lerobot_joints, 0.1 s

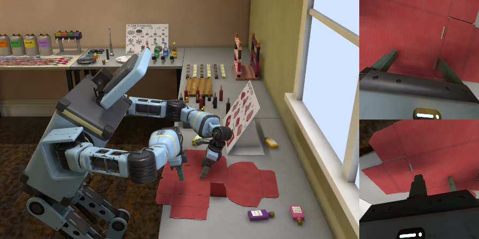R joints 131 27 -97 113 83 -83 86, 480 -73 73, 20 0 -98, -1 100 -1, 0. L joints 116 11 -89 56 -78 102 -134, 563 94 18, -40 0 -92, -1 100 0, 110. Torso joints 317. Base. Camera 674 -1495 1010, -12 90 -42, 99 13 -2
{"right_j1.pos": 130.5, "right_j2.pos": 26.7, "right_j3.pos": -97.3, "right_j4.pos": 113.1, "right_j5.pos": 83.0, "right_j6.pos": -83.3, "right_j7.pos": 86.3, "right_grip.pos": 0, "left_j1.pos": 116.4, "left_j2.pos": 11.5, "left_j3.pos": -89.4, "left_j4.pos": 55.9, "left_j5.pos": -78.0, "left_j6.pos": 102.4, "left_j7.pos": -133.8, "left_grip.pos": 100, "t1.pos": 316.8, "forward.pos": 0.0, "left.pos": 0.0, "turn_left.pos": 0.0}

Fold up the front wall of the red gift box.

{"right_j1.pos": 130.5, "right_j2.pos": 23.6, "right_j3.pos": -99.3, "right_j4.pos": 121.5, "right_j5.pos": 77.5, "right_j6.pos": -83.1, "right_j7.pos": 98.5, "right_grip.pos": 0, "left_j1.pos": 115.1, "left_j2.pos": 11.4, "left_j3.pos": -90.0, "left_j4.pos": 55.5, "left_j5.pos": -78.4, "left_j6.pos": 101.3, "left_j7.pos": -134.1, "left_grip.pos": 100, "t1.pos": 317.0, "forward.pos": 0.0, "left.pos": -0.1, "turn_left.pos": 0.0}
